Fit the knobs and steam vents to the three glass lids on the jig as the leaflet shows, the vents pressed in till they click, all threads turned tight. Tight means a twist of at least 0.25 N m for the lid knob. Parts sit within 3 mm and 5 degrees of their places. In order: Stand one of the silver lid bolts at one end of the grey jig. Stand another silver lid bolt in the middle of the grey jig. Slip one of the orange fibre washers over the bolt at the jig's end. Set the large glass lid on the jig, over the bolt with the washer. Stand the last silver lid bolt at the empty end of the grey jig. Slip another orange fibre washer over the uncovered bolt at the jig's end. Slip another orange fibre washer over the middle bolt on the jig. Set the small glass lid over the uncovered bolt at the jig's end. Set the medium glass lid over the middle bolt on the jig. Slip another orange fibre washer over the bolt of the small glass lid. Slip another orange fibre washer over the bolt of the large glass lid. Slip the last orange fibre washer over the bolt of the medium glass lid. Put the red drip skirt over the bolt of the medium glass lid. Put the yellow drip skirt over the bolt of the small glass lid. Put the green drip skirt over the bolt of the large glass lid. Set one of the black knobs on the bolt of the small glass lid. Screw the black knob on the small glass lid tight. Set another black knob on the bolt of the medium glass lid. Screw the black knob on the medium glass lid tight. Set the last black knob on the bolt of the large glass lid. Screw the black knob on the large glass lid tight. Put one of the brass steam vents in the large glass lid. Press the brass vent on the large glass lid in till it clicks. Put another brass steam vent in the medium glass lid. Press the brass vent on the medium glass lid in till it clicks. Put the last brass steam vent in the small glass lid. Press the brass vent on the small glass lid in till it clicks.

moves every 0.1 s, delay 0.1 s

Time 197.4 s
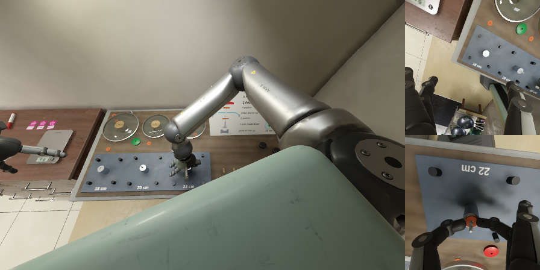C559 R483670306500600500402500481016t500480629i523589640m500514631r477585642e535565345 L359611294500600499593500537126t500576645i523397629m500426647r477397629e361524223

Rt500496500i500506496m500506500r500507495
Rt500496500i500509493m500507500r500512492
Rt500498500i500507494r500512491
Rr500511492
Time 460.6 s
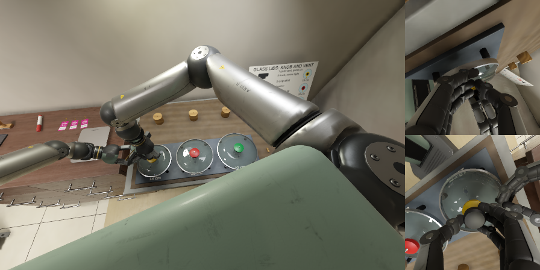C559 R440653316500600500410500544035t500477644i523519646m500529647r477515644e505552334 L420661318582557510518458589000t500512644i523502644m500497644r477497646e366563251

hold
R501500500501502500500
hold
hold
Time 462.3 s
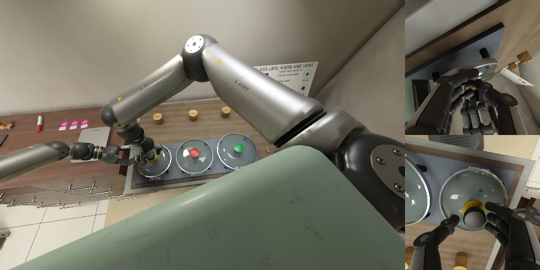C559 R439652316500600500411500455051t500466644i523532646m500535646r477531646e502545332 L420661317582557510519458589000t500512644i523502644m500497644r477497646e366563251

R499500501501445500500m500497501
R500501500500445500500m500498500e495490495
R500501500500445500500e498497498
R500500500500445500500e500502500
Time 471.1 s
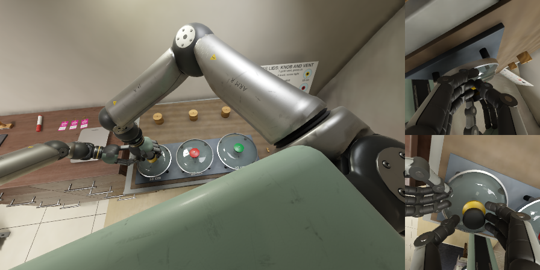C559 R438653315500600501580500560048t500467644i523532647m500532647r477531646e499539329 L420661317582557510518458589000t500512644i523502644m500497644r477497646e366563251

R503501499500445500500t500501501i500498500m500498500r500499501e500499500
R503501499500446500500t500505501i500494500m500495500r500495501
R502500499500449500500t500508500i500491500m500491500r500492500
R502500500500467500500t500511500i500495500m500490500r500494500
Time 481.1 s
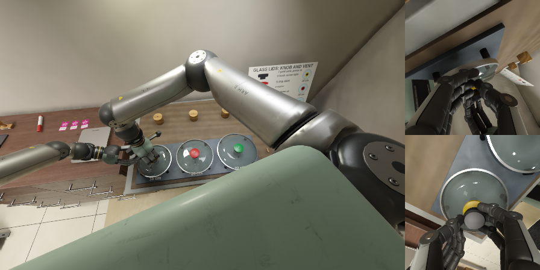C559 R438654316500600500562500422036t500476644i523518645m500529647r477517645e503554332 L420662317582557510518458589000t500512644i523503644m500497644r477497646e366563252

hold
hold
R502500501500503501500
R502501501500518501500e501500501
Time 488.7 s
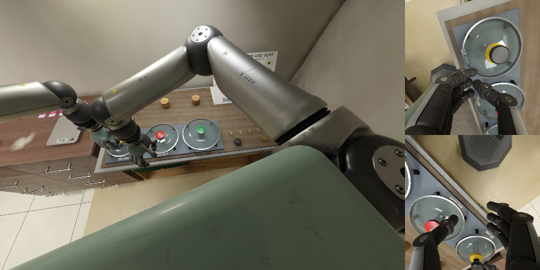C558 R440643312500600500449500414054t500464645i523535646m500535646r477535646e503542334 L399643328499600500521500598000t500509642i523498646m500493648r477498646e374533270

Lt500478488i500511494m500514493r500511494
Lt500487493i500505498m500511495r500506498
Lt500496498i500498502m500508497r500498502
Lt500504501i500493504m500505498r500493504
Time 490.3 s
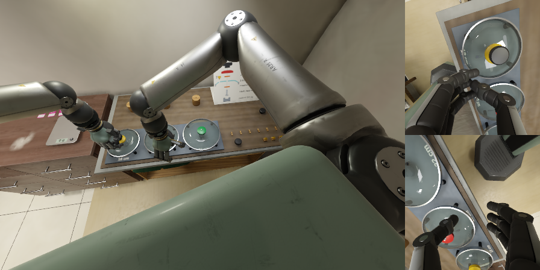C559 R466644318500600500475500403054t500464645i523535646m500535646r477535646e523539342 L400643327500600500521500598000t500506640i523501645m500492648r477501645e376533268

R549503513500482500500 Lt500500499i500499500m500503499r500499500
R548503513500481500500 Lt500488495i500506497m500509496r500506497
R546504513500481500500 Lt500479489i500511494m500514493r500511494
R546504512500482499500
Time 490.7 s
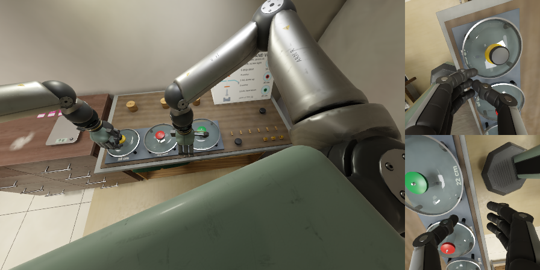C559 R487645324499600500503500400054t500464645i523535646m500535646r477535646e544535347 L400643327500600500521500598000t500506640i523501644m500494647r477501644e376532268

R546504513501482499500e542494500 Lt500489494i500503498m500510495r500503498
R546504513501481500500e544496497 Lt500498498i500496502m500508496r500496502
R546504512500481500500e551507495 Lt500505502i500492504m500505498r500492504
R545505512500481499500e553512493 Lt500509504i500491505m500503500r500491505
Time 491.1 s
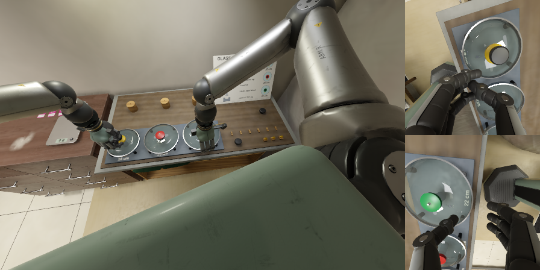C559 R507647330500600500531500405054t500464645i523535646m500535646r477535646e563533347 L400643327500600500521500598000t500502639i523506642m500491648r477506642e376533268

R546507513500482499500e553515489 Lm500502500
R545509512500485500500e551515485 Lt500505502
R542512511501488500500e549520482 Lt500499499i500501500m500504498r500501500
R542514511501489500500 Lt500488494i500506497m500509496r500506497
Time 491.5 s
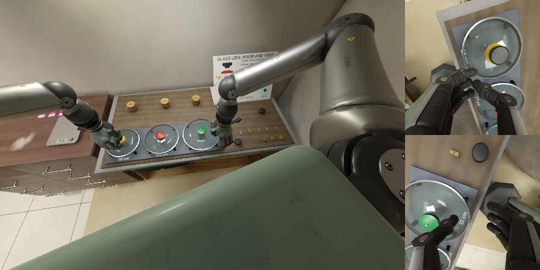C559 R526650335500600500553500415054t500464645i523535646m500535646r477535646e587540342 L400644327499600500521500598000t500509642i523498646m500493648r477498646e375533268

R542515511500490499500e541515478 Lt500479488i500511494m500514493r500511494
R541515512501490499500e538515477 Lt500483490i500508495m500512494r500508495
R541516511501490500500e534510475 Lt500492495i500502499m500509496r500502499
R539516510500491500500e529505478 Lt500501500i500495503m500506498r500495503
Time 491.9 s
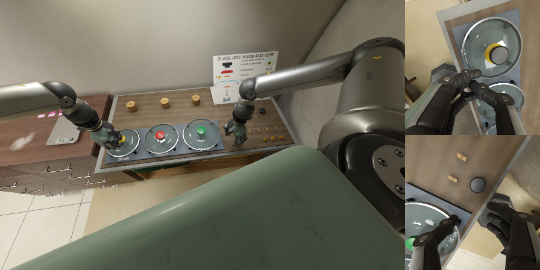C559 R544656340500600500566500425054t500464645i523535646m500535646r477535646e606548332 L400643327499600500521500598000t500501639i523507641m500492647r477507641e375533268

R535517509500492500500e522508481 Lt500507503i500491505m500503500r500491505e500500500
R521515505e512509488 Lt500508503i500492504m500502500r500492504
R507512501501498499500e501508498
R500507500 Lt500500499i500499500m500503498r500499500
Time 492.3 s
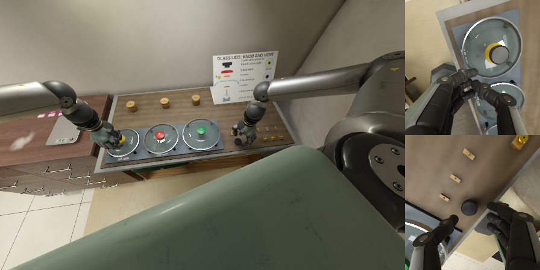C559 R556662343500600500572500431054t500464645i523535646m500535646r477535646e615550323 L399643327499600500521500598000t500507641i523499645m500493648r477499645e375532269

R498503499500500500500 Lt500488495i500506497m500509496r500506497
R499501499 Lt500479489i500511494m500514493r500511494
Lt500483491i500509495m500512494r500509495
Lt500492496i500502499m500509496r500502499
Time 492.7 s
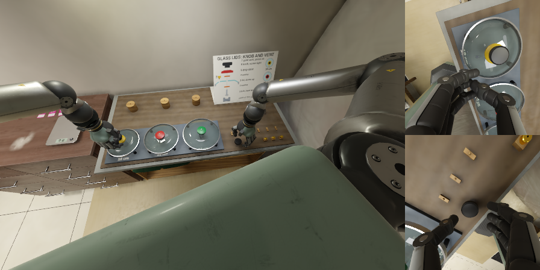C559 R556664343500600500573500431054t500464645i523535646m500535646r477535646e615552324 L400643327499600500521501598000t500503639i523505642m500493647r477505642e375532268

Lt500501500i500495503m500507497r500495503
Lt500507503i500491505m500503499r500491505
Lt500508503i500492504m500502499r500492504
hold
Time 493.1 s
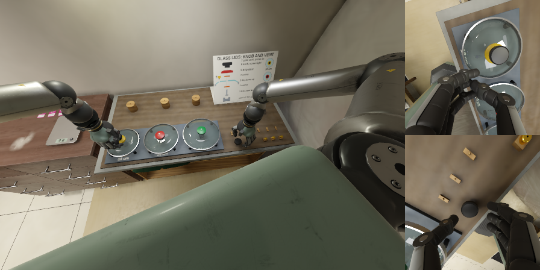C559 R556664343500600500573500431054t500464645i523535646m500535646r477535646e615552324 L400643327499600500521501598000t500505641i523502644m500492648r477502644e375532268

hold
Lt500493497i500503499m500506498r500503499
R499500498 Lt500483491i500508496m500512495r500508496
Lt500479488i500511494m500514494r500511494
Lt500487493i500506497m500510496r500506497
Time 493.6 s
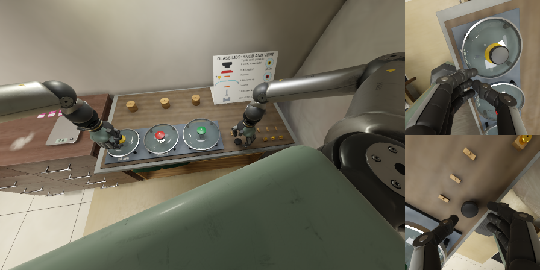C559 R556664343500600500573500431054t500464645i523535646m500535646r477535646e615552324 L400643327499600500521501598000t500506641i523501645m500494647r477501645e375532268

Lt500496498i500499501m500508497r500499501
Lt500503502i500493504m500505499r500493504
R500502499 Lt500508503i500491504m500502499r500491504
R500506499
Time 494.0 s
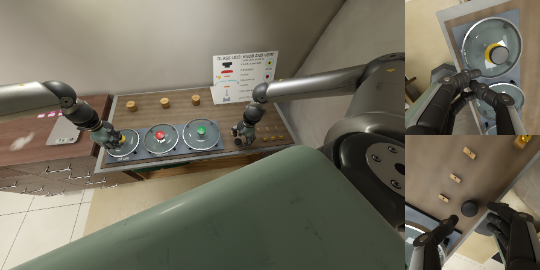C559 R556664343500600500573500431054t500464645i523535646m500535646r477535646e615552324 L400643327499600500521501598000t500503640i523505643m500492648r477505643e375532268

R500510500 Lm500502499
R499512500 Lt500499499i500500499m500504499r500500499
R498513501 Lt500488494i500506497m500508496r500506497
R499514500 Lt500480488i500511495m500513494r500511495
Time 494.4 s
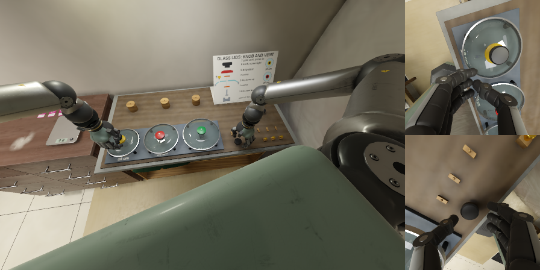C559 R556667343500600500573500431054t500464645i523535646m500535646r477535646e613553325 L399643327499600500521500598000t500509642i523499645m500493647r477499645e375532269

R499513500 Lt500483490i500508496m500511494r500508496
R499510499 Lt500492495i500502499m500508496r500502499
R500507500 Lt500501500i500495502m500506498r500495502
Lt500508504i500491505m500503500r500491505
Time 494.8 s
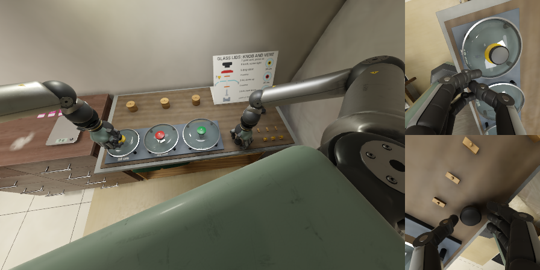C559 R555672344500600500573500431054t500464645i523535646m500535646r477535646e611555326 L400643327499600500521501598000t500501638i523507641m500492647r477507641e375532268

Lt500509504i500492504m500502500r500492504
hold
Lt500500499i500499500m500503499r500499500
Lt500488494i500506497m500509496r500506497
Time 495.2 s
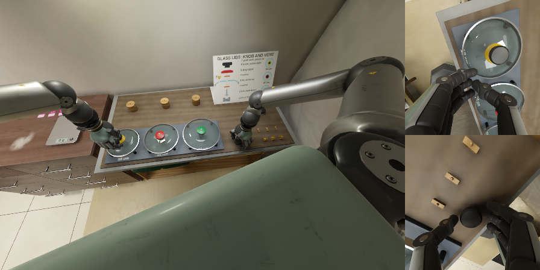C559 R555673344500600500573500431054t500464645i523535646m500535646r477535646e611556327 L400643327499600500521501598000t500509642i523499645m500493648r477499645e375532268

Lt500479488i500511494m500514493r500511494
Li500510495r500510495
Lt500511504i500493503m500499500r500493503
Rt500503500i500497500m500497500r500497500 Lt500511505
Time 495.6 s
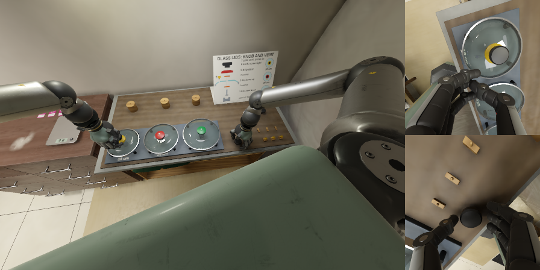C559 R555673344500600500573500431054t500464645i523535646m500535646r477535646e611556327 L400643327499600500521500598000t500501638i523507641m500493648r477507641e375532268

Rt500507500i500493500m500493500r500493500 Lm500501500
Rt500510500i500490500m500490500r500490500 Lt500507503
Rt500512500i500488500m500488500r500488500 Li500498501m500501500r500498501
Rt500502500i500499500m500499500r500499500 Lm500501500
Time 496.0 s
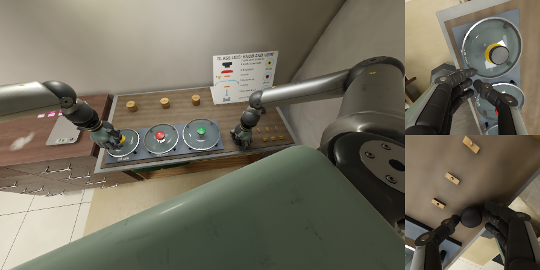C559 R555673344500600500573500431045t500468645i523530647m500530646r477530647e611556327 L400643327499600500521501598001t500511643i523497646m500493648r477497646e375532268

Rt500509498i500497499m500496499r500497499 Lt500501501m500502499
Rt500517494i500494498m500491497r500494498 Lt500501500i500501500m500503499r500501500
Rt500523492i500489497m500487497r500489497 Lt500491495i500506497m500508496r500506497
Rt500519493m500485497 Lt500481490i500511494m500513494r500511494
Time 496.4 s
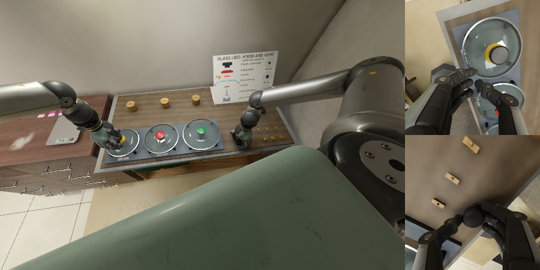C559 R555673344500600500573500431037t500474644i523524646m500529647r477524646e611556327 L400643327499600500521501598002t500513644i523496646m500494647r477496646e375532268

Rt500519493i500491498m500478495r500492498 Lt500479489i500512494m500513494r500512494
Ri500490498m500476494 Lt500485492i500507497m500510495r500507497
Lt500494497i500500501m500508497r500500501
Rt500519493r500496499 Lt500501500i500494503m500506498r500494503
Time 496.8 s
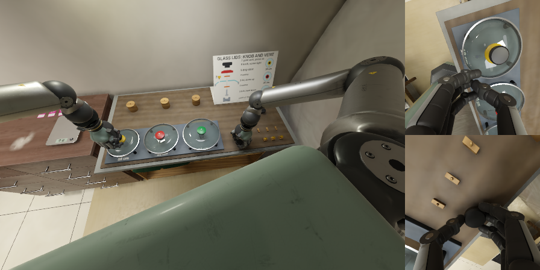C559 R555673344500600500573500431035t500477644i523520645m500530647r477517644e611556327 L400643327499600500521501598000t500505640i523507641m500495647r477507641e375532268

R499498499 L504501499501498497500t500507502i500491504m500502499r500491504
R499492499 L510502500503494491500t500508503i500492504m500501500r500492504
R490484499500495500500 L517504501506490484500
R473477499500486500500 L522506502509486479500t500499500i500500501m500503499r500500501
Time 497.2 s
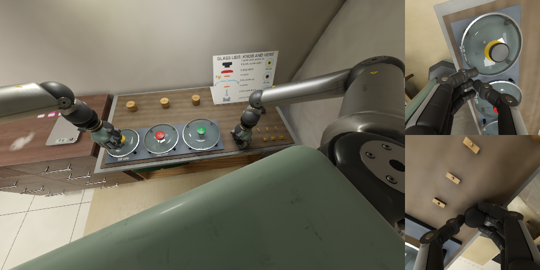C559 R555672344500600500573500431035t500477644i523520646m500530647r477517644e611555326 L402643327505600501516498599000t500511642i523500645m500495647r477500645e373534266

R459473499501479500500 L524507502512484477500t500488494i500506497m500508496r500506497
R453471500501476500500 L524509501515484476500t500479489i500511494m500513494r500511494
R453473499500476499500e461484526 L524510501517484477500t500480489m500512494
R452474499500476500500 L524511501518483478500t500489494i500503498m500509495r500503498
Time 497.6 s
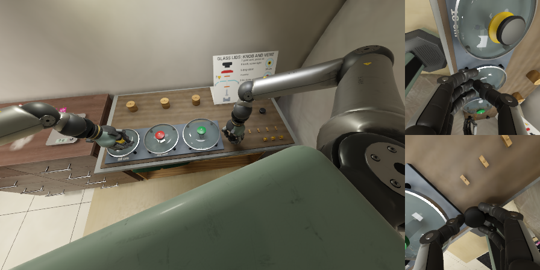C559 R540660344500600501589500454035t500477644i523519646m500530647r477517644e603551333 L413646329535591522491480598000t500508641i523503644m500496646r477503644e364545251

R452478500500474500500 L526513501518484480500t500497498i500496502m500507497r500496502
R450483500500470500500 L531516502519485483500t500504501i500492504m500504498r500492504
R448489500500467500500 L528518502516488487500t500509503i500491505m500501500r500491505e502531488
R447493500500466500500 L520520500511491491500e504524498
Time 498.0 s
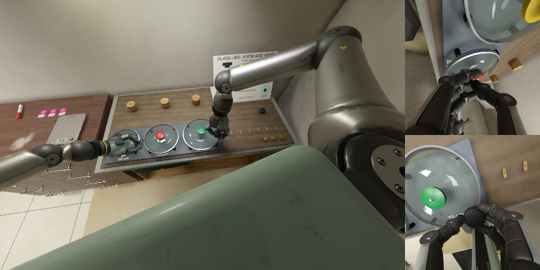C559 R519650345500600501600500493035t500477644i523519646m500530647r477517644e584546344 L425651331550569553460464584000t500507640i523504643m500494647r477504643e360560236

R446494500500466500500 L512518500507495495500e504518501
R446495500500465500500 L506515499t500494497i500503498m500506497r500503498
R447496499500466500500 L502510499t500483492i500509495m500511495r500509495
R447496499500468500500 Lt500478489i500511494m500513494r500511494
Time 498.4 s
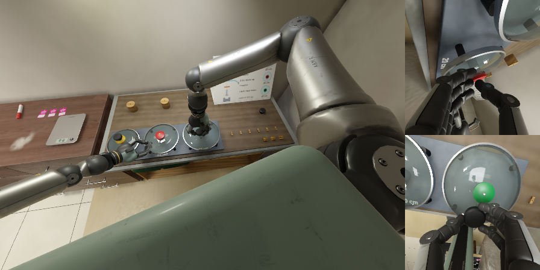C559 R495648345500600500590500544035t500477644i523519646m500530647r477517644e560543348 L431658331551558564450459576000t500513642i523499646m500496646r477499646e362568235

R450497500500473500500 Lt500484492i500507496m500510495r500507496
R453499500500478501500 Lt500493497i500500501m500508497r500500501
R455500500501482501500 Lt500501500i500494503m500505498r500494503
R457501500501484501500 Lt500508503i500491505m500502500r500491505
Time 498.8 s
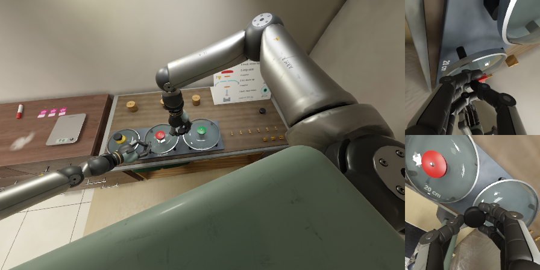C559 R473646346501600500564500577035t500477644i523519646m500530647r477517644e538542347 L431659331551558564450459576000t500505640i523508641m500494647r477508641e362569236

R457501500500484500500 Lt500508503i500492504m500501500r500492504
R457502500500483500500
R467505499501487501500 Lt500500499i500499500m500503498r500499500
R484509499501494501500 Lt500488494i500506497m500508496r500506497
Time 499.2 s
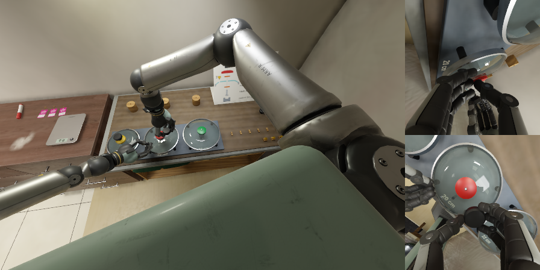C559 R453647346501600500543500590035t500477644i523519646m500530647r477517644e519542341 L431659331551558564450459576000t500512643i523499646m500495647r477499646e362569236

R498509500 Lt500479489i500511494m500513494r500511494
Lm500512494
Lt500489495i500503498m500509496r500503498
Lt500498499i500496502m500507497r500496502
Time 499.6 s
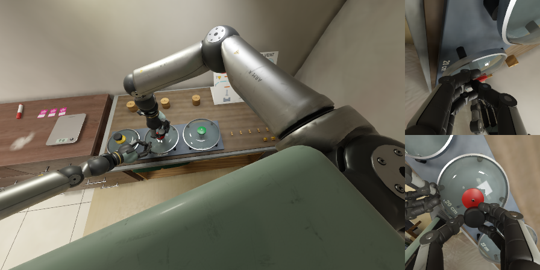C559 R449650346500600500538500593035t500477644i523519646m500530647r477517644e515544339 L431659331551558564450459576000t500506640i523507641m500495647r477507641e362569235

Rt500518494i500491497m500477493r500497500 Lt500505501i500492504m500504498r500492504
Lt500509503i500491505m500501500r500491505
hold
hold
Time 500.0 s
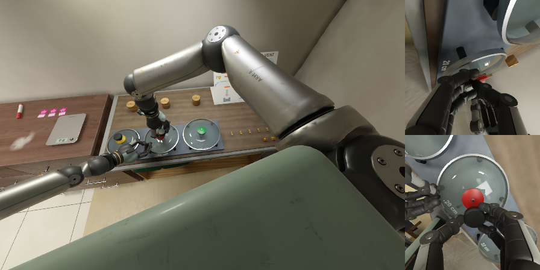C559 R449649346500600500538500592035t500477644i523519645m500529647r477517645e515544339 L431659331551558564450459576000t500509641i523502644m500495647r477502644e362569236

Lt500494497i500503498m500506497r500503498
Lt500483492i500508496m500511495r500508496
R502501500 Lt500478489i500511494m500513494r500511494
Lt500484492i500507496m500510495r500507496
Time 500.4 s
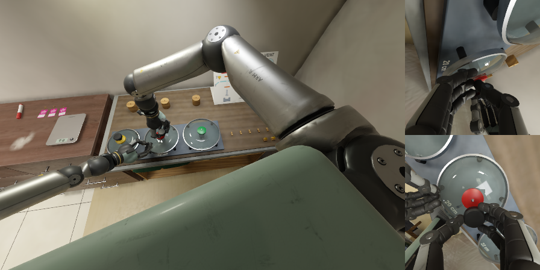C559 R449649346500600500538500592035t500476644i523519645m500529647r477516645e515544339 L431659331551558564450459576000t500510641i523501644m500497646r477501644e362569236

Lt500493497i500500499m500508497r500500499
R502500499 Lt500501500i500494503m500505498r500494503
Lt500508502i500491505m500502499r500491505
Lt500508503i500492505m500501500r500492505
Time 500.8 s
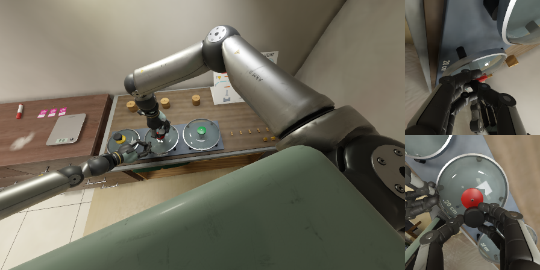C559 R449650346500600500538500592035t500476644i523519645m500529647r477516645e515544339 L431659331551558564450459576000t500506641i523506641m500494647r477506642e362569236

L501502500
L501506500t500500499i500499500m500503499r500499500
L501508500t500488495i500506497m500508497r500506497
L502508499t500479489i500511494m500513494r500511494
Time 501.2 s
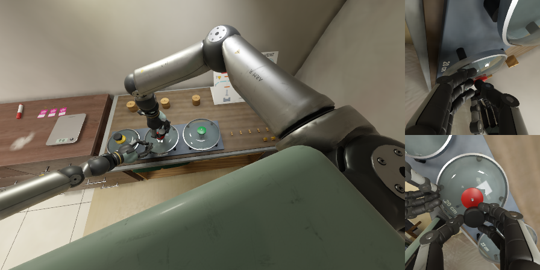C559 R449650346500600500538500592035t500476644i523519645m500529647r477516645e515544339 L431660331551558564450459576000t500513643i523499646m500495647r477499646e363569236

L502507499m500512494
L501506499t500489494i500503498m500509495r500503498
L500506499t500497498i500496502m500506497r500496502
Lt500504501i500492504m500502499r500492504
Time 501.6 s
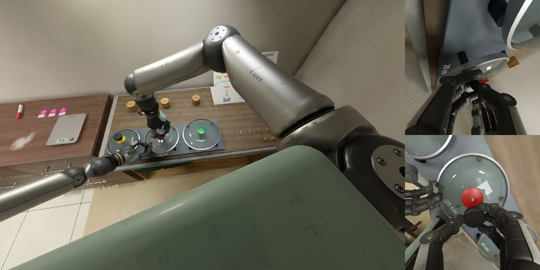C559 R449649347500600500538500592035t500476644i523519645m500529647r477516645e515544340 L431662332551557564450459576000t500506640i523508641m500496646r477508641e363571237

Lt500509503i500490505m500499501r500491505
Li500493503m500498501r500493503
L501504498
hold
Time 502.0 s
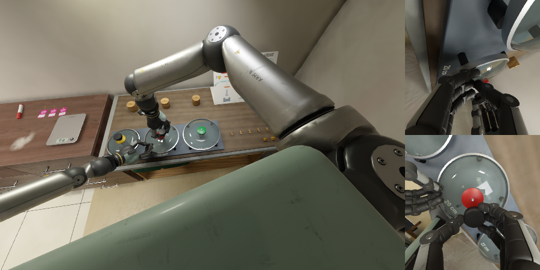C559 R449650347500600500538500592035t500476644i523519645m500529647r477516645e515544340 L431662332551557564450459576000t500513642i523504643m500497645r477500645e363571237

Lt500492496i500498501m500502499r500504498
R499501501 Lt500482491i500502499m500508496r500509495
R496501502 Lt500478488i500505498m500511495r500511494
R493502502 Lt500484492i500503499m500509496r500507496
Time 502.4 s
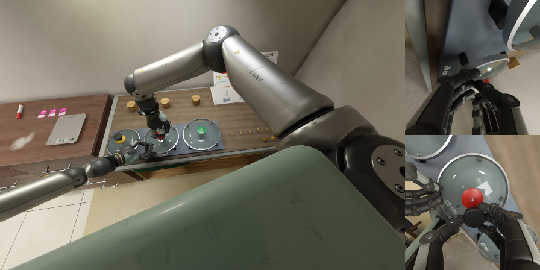C559 R449650347500600500538500592035t500476644i523519645m500529647r477516645e515544339 L431662331551557564450459576000t500511641i523505642m500497645r477501644e363571237

R490502504 L501503500t500492496i500499501m500506498r500500501
R490503504 L502504500t500499500i500494504m500503500r500494504
R494505503 Lt500506502i500491504m500499501r500491505
R498505501 Lt500507502i500491504m500498502
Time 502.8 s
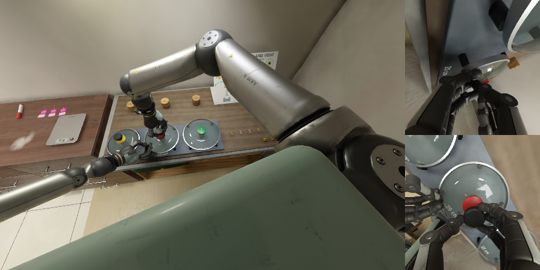C559 R445650348500600500538500592035t500476644i523519645m500529647r477516645e511546337 L431663332551557564450459576000t500508641i523506642m500496645r477505642e363571237

R500504501 Lm500497502r500495502
R501503501
R501503500 Lt500493497i500497502m500503499r500503498
R501502499 Lt500483492i500501500m500508497r500508496
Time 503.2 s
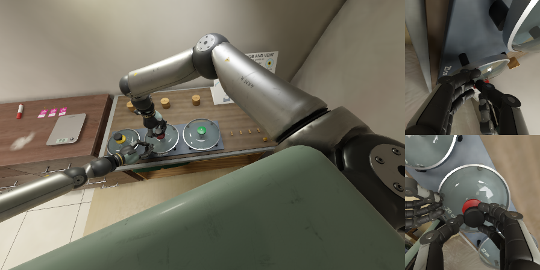C559 R444652349500600500538500592035t500476644i523519645m500529647r477516645e509547336 L431663332551557564450459576000t500514642i523505642m500497645r477498646e363571237

L502503500t500478489i500504498m500511495r500511494
Lt500484492i500501499m500508496r500507496
L501503500t500492496i500498501m500505498r500501500
Lt500499500i500494504m500502500r500494504
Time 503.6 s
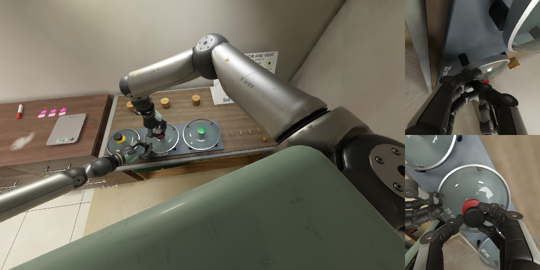C559 R444652349500600501538499592035t500476644i523519645m500529647r477516645e509547336 L431663332551557564450459576000t500507640i523508641m500497645r477507641e363571237

R501502499500512500500 L502504500t500506502i500491505m500499501r500491505
R501502500500532500500 Lt500508502i500491504m500498502r500492504
R500502500499547501500 Lt500506502
R500502500499552501500
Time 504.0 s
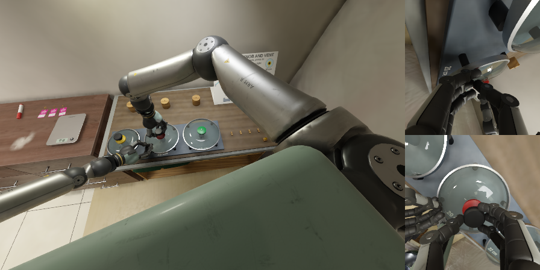C558 R443652349500600501557499582035t500476644i523519645m500529647r477516645e509549337 L431663332551557564450459576000t500512642i523506642m500496645r477500645e363571237

R500502501500553501500i500493497m500477492r500498499 Lt500493497i500496502m500503499r500503498
R500502501500552501500e499504500 L502503500t500482492i500501500m500508497r500508495
R501502501499552501500e499500500 Lt500478489i500503499m500510495r500511494
R501502501499553501500e499500500 Lt500484492i500501500m500508497r500507497
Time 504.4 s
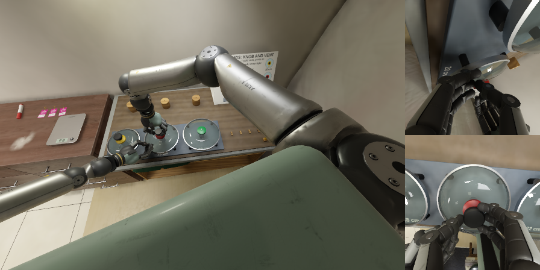C559 R443652349500600501598500519035t500476644i523518645m500529646r477516645e510553337 L431663331551558564450459576000t500511641i523506641m500498645r477501644e363571237

R501502501500553501500e498499500 L502503500t500492496i500498501m500505498r500500501
R501502501500552500500e498500498 L502504500t500500499i500494504m500502500r500494504
R501502501500551500500e499503498 Lt500506502i500491504m500499501r500491504
R502502502500552501500e499501501 Lt500507502i500491504m500497502r500492503
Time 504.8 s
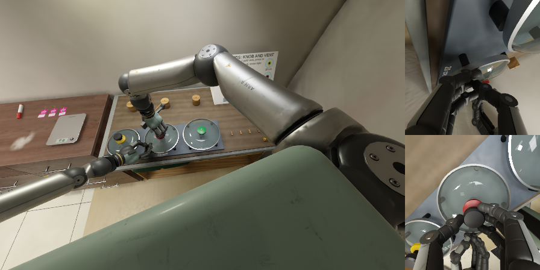C558 R443652350500600501583500444035t500476645i523518645m500529646r477516645e510553337 L431663332551557564450459576000t500509641i523506642m500496645r477506643e363571237

R502502502500552501500e501498500 Lt500506502i500491504
R503502502500553501500e501500501
R503502501500552501500e500500502 Lt500493498i500496503m500503500r500503499
R503502501500551501500 Lt500482492i500501500m500508497r500509496
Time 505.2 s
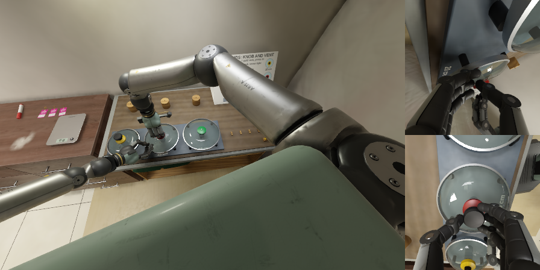C558 R443652350500600501519501402035t500476645i523518645m500529646r477516645e510553337 L431663332551557564450459576001t500515642i523505642m500496645r477498645e363571237

R503502501500552501500e500501502 Lt500477489i500503499m500511496r500511495
R503502501500552500500e499496499 Lt500483492i500501500m500508497r500507496
R503502500500552500500e501499499 Lt500492496i500497502m500505499r500501500
R503502500500552501500e501501502 Lt500499499i500494503m500502500r500494503
